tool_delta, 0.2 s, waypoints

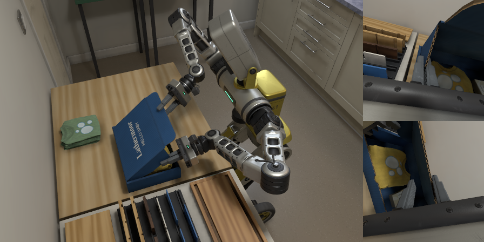R -93 845 885, -67 40 -63, -41 -90 -14, 35. L -88 932 699, -92 23 -32, -33 -1 94, 3. Base. Camera 1052, -2 71 70, 100 2 0

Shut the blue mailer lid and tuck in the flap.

R500491500501500500501 L500500500500499500502 B500500500
